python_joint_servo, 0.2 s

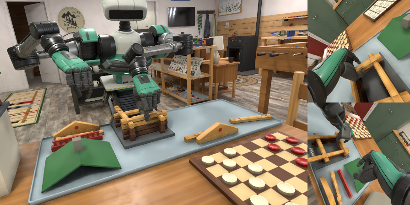R joints 91 70 -62 99 93 -69 -7, 574 -295 180, 0 0 -100, 82 57 0, 12, tips 15 28 125, 15 66 126, 6 43 74, -10 40 66, -22 39 59. L joints 103 0 -91 69 53 -76 74, 627 -118 87, 1 0 -100, -100 0 -1, 13, tips 15 -27 125, 16 -67 126, 6 -44 65, -10 -43 58, -22 -42 53. Torso joints 153. Base. Camera 1216 -326 340, -88 36 -32, 40 91 -6
right.servo_j([1.594, 1.228, -1.086, 1.733, 1.619, -1.209, -0.124])
right.gripper.move(0.012)
right.move_thumb(0.015, 0.028, 0.125)
right.move_index(0.015, 0.066, 0.126)
right.move_middle(0.006, 0.043, 0.074)
right.move_ring(-0.010, 0.040, 0.066)
right.move_little(-0.022, 0.039, 0.059)
left.servo_j([1.792, 0.002, -1.589, 1.196, 0.927, -1.319, 1.285])
left.gripper.move(0.013)
left.move_thumb(0.015, -0.027, 0.125)
left.move_index(0.016, -0.067, 0.126)
left.move_middle(0.006, -0.044, 0.065)
left.move_ring(-0.010, -0.043, 0.058)
left.move_little(-0.022, -0.042, 0.053)
torso.move(0.153)
base.move(0.000, 0.000, 0.000)

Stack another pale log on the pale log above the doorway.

right.move_thumb(0.015, 0.027, 0.125)
right.move_middle(0.006, 0.044, 0.074)
right.move_little(-0.021, 0.040, 0.059)
left.gripper.move(0.014)
left.move_thumb(0.015, -0.026, 0.125)
left.move_index(0.015, -0.067, 0.126)
left.move_middle(0.006, -0.044, 0.071)
left.move_ring(-0.010, -0.041, 0.062)
left.move_little(-0.021, -0.040, 0.058)
